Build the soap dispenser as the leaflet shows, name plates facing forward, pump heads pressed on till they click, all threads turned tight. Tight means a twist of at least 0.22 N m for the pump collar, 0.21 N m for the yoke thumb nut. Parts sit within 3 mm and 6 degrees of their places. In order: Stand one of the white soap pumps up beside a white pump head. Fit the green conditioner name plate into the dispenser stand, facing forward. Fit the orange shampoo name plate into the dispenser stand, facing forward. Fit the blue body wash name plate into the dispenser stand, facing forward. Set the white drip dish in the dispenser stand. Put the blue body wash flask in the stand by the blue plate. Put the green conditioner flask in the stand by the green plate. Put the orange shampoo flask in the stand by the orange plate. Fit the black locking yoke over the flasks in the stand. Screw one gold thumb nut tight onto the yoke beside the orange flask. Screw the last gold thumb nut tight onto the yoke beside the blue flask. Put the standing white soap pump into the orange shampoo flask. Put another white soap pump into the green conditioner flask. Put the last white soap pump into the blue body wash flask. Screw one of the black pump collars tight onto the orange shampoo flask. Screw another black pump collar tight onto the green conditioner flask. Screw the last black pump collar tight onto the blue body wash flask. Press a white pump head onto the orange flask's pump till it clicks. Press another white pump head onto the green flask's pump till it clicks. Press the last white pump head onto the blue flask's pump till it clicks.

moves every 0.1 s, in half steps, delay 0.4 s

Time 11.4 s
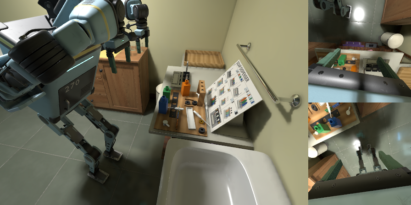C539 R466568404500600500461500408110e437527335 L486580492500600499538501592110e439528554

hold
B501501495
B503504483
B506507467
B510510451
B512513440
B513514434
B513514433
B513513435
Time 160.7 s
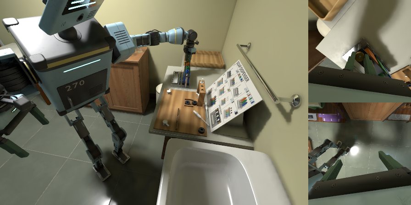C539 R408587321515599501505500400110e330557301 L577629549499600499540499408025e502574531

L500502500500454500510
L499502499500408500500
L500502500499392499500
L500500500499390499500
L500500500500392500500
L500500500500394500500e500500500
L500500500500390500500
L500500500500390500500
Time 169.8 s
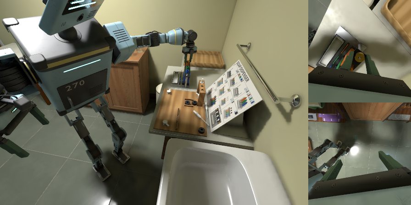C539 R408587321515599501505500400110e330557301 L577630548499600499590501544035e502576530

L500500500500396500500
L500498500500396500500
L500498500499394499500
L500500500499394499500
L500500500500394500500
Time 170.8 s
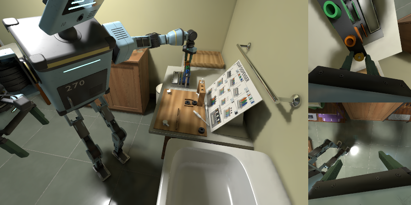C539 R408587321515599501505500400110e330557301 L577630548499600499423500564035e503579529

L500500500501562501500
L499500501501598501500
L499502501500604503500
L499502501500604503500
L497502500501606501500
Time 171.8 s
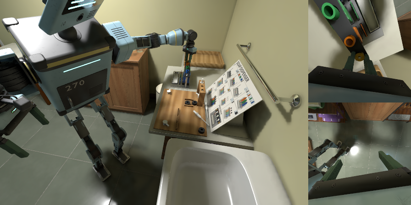C539 R408587321515599501505500400110e330557301 L577630548500600499459501591027e502578530

L500502500501604501500
L501502499501606501500
L501502499501604501500
L500502497500604500500e499490504
L500502497500606500500
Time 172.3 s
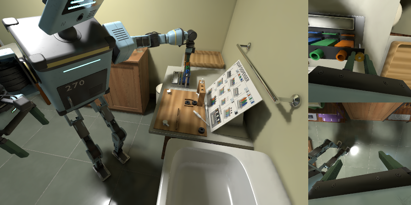C539 R408587321515599501505500400110e330557301 L576630548499600499554502584026e502577530

L500502497500604500500
L500502497501604501500
L498502496501606501500
L500500500500500500500
hold
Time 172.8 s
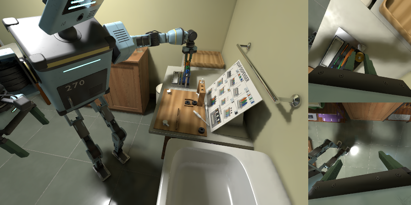C539 R408586321515599501505500400110e330557301 L577630549500600499600500502025e502575531

hold
hold
hold
L501500501500498500490
hold
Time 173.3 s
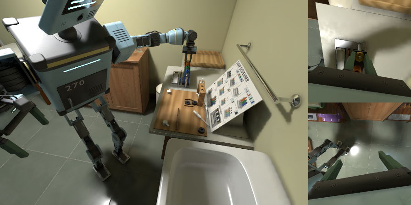C539 R408587321515599501505500400110e330557301 L577630548499600499596500472025e502576530

hold
L501500501500502500500
L501500501500508500500
L501500501500514500500
L501500501501516499500
L501500501501514499500
hold
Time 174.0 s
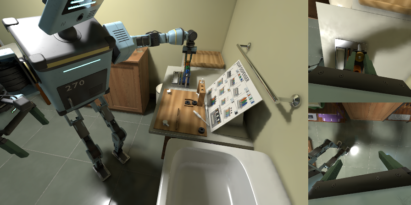C539 R408587321515599501505500400110e330557301 L577630548499600499596500472025e503575530

hold
L501500501500504500511
hold
L500500500
hold
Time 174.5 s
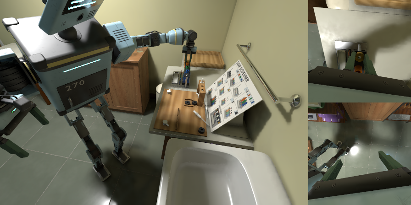C539 R408587321515599501505500400110e330557301 L577630548499600499593500464025e502576530

hold
L500496500
L500490500
L501472496
L500458486500506497500
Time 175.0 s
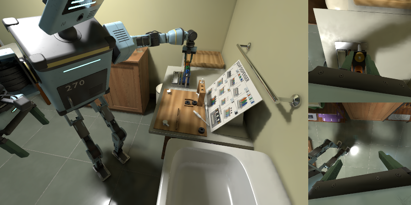C539 R408587321515599501505500400110e330557301 L577630549499600499593500463036e502576530

L499456460500518489500
L496462435500530483500e460524525
L495474410499542477500e454530525
L495490395499550475500
L494496384501554470500
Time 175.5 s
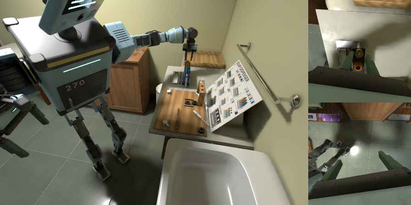C539 R408587321515599501505500400110e330557301 L577623546502600499591498459036e500577532

L494496376503556467500
L494496373505558466500
L493496371509558464500
L493496371512556464500
L491496373515554464500
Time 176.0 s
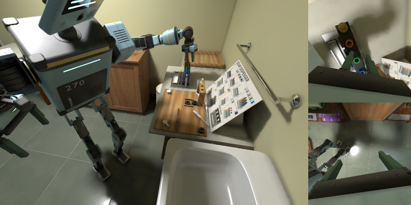C539 R408587321515599501505500400110e330557301 L576618520525597495563480425036e489586537

L491496373519552463500
L491496376520548461500
L492502381520544464500
L492512390519540468500
L492532412514528477500
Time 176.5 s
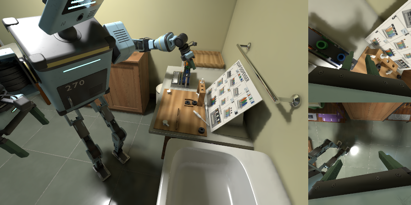C539 R408587321515599501505500400110e330557301 L574616486552585487509479403036e487589537

L493554435507514487500
L495568451501506496500
L498576459
L502578463
L509576467
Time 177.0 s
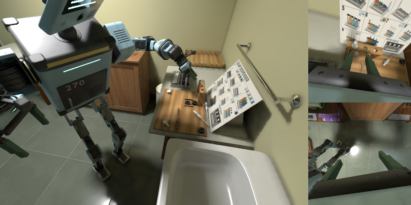C539 R408587321515599501505500400110e330557301 L572620458568570480473499404036e496583534

L519566477
L527552487500500503500e576400418
L522538491
L511522494
L506506497
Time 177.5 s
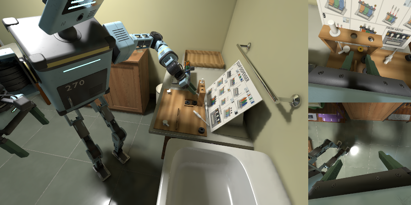C539 R408587321515599501505500400110e330557301 L574640447570569479471500404036e513568521

hold
hold
hold
L500500500
hold
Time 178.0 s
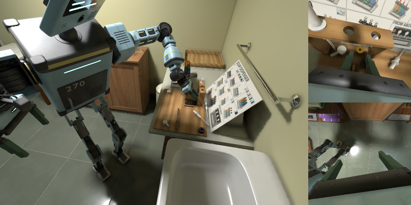C539 R408586321515599501505500400110e331558300 L579647445569569479471500404036e520559512

hold
L501498499
L501496499
L503496500501500499500
L503496500
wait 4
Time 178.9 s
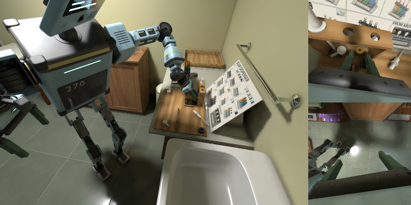C539 R408587321515599501505500400110e331558300 L579646445569569480471500404036e520559511

hold
L503504500
L507510498
L517520494
L522528491
L522528491
L518524493
L513514495
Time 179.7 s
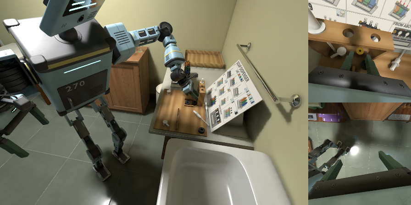C539 R408587321515599501505500400110e331558300 L580647445570569480472501404036e522558508

L507506498
hold
hold
L500502500499500501487
hold
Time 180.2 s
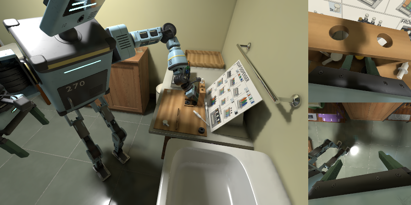C539 R408587321515599501505500400110e331558300 L586653443570569480471501404036e526558501

hold
hold
hold
hold
L496498502
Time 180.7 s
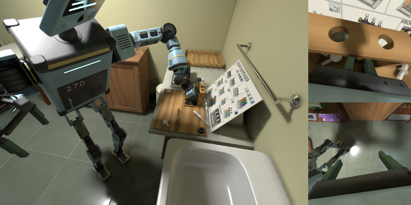C539 R408587321515599501505500400110e331558300 L586652443570569479471500404027e526558501

L490490504
L478472509
L462458514501498499500
L455448515e447532585
L458442518500498500500e427578605
L467446523497486506500e428588584
L475454532495472514500e450568546
L484460540493456524500
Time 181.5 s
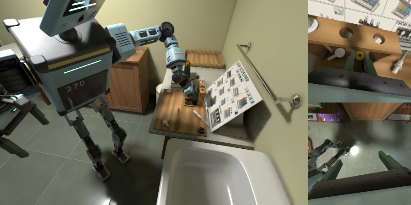C539 R408587321515599501505500400110e330557300 L579646445570569480472500404027e519560514

L490470551492442531500
L494476555495432531500
L494478558498428528500
L494476558501424523500
L494476558505422518500
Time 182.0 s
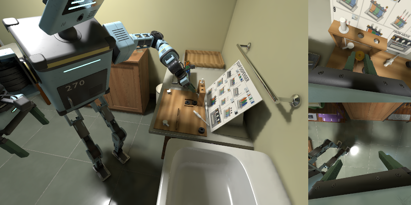C539 R408587321515599501505500400110e330557301 L571634453562578493498493400027e507575526

L493474560510420512500
L493472560516420507500
L494470558520424502500
L493470557524424498500
L491470555528428491500
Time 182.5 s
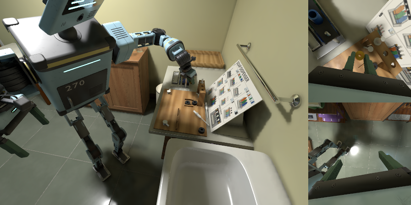C539 R408587321515599501505500400110e330557301 L568628469535590527563499422027e514564520

L491470555532432487500
L494480547529442487500
L494492536524454490500e517474461
L495508523517470494500e513476466
L497520511508486497500e511488474
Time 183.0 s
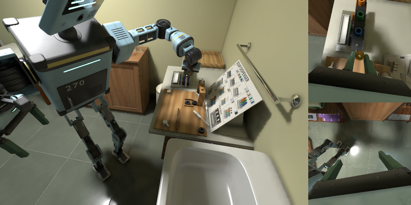C539 R408587321515599501505500400110e330557301 L565619484505580560598506483027e520552510

L499522504e505500489
L500512500e501498496
L500506500
hold
hold
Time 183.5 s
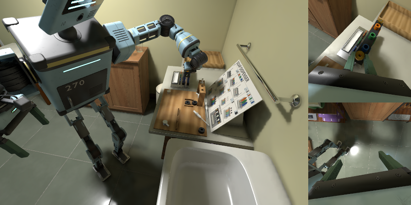C539 R408587321515599501505500400110e330557301 L564620491489569572599500515027e524547502

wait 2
L501500499
L503502500497500500500
L504506501
L503508500499500499500
L501510499499500499500
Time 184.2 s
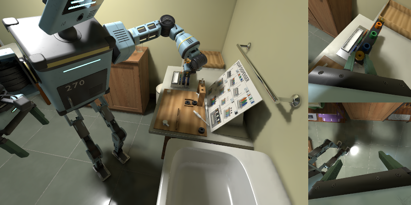C539 R408587321515599501505500400110e330557301 L564622491490569571599500515027e524547502

L501510499
L500510500
L500508500
L500508500
L500510500
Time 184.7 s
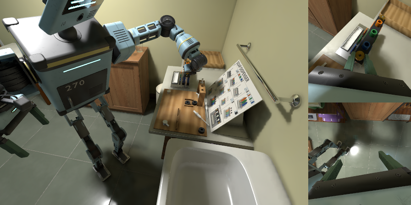C539 R408587321515599501505500400110e330557301 L565624491490571570599500515027e524548501

L500510500
L499508501
L500500500
hold
hold
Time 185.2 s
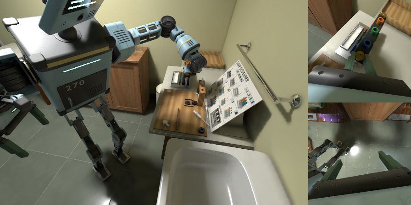C539 R408587321515599501505500400110e330557301 L565626491490570570599499515026e525548500

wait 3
L499500501
hold
L499498504
L499500504
L500500500500500500500
L499500501
hold
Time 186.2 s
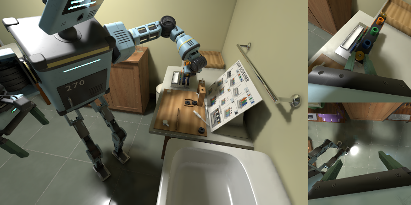C539 R408587321515599501505500400110e330557301 L565626491490571570599499515025e525548501

hold
hold
hold
L499500504
L499502504
L499506504
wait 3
L499504504
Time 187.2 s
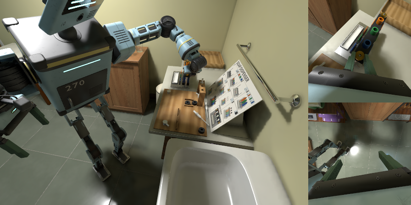C539 R408587321515599501505500400110e330557301 L565626491490571570599499514025e525548501

L499500504
L499498504
L499496504
L499498504
L499500501
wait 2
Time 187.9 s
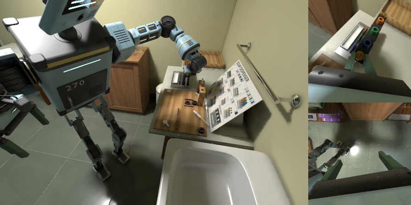C539 R408587321515599501505500400110e330557301 L565626491490571569599499514025e524548501

hold
hold
hold
L499502504
L499506504
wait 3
L499504504
L499500504
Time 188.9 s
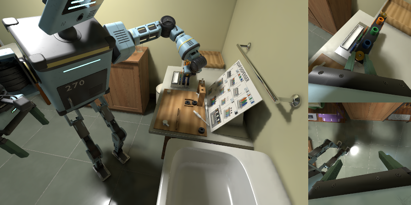C539 R408587321515599501505500400110e330557301 L565626491490571570599499514025e525548501

L499498504
L497496503
L497498503
L499500501
hold
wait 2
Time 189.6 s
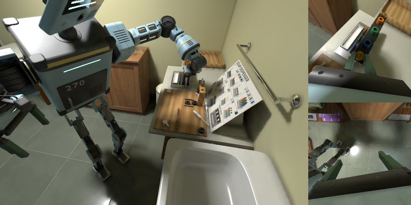C539 R408587321515599501505500400110e330557301 L565626491490571570599499514025e524548501

hold
hold
L497502503
L497506503
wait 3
L497504503
L497500503
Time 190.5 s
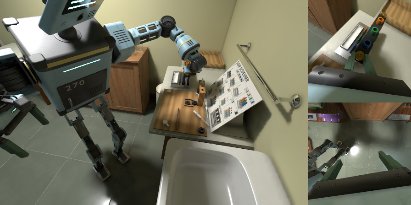C539 R408587321515599501505500400110e330557301 L565626491490571570599499514025e525548501

L497496503
L496496504
L499498501500500500500
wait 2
L497498503
hold
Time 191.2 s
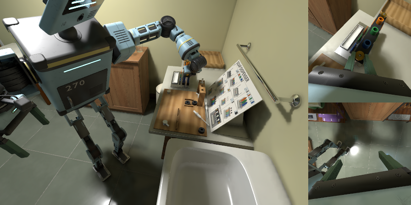C539 R408587321515599501505500400110e330557301 L565626491491571570599499514025e524548501

hold
L494504503501498501500
L496508502
hold
L496508504
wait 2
L496506504
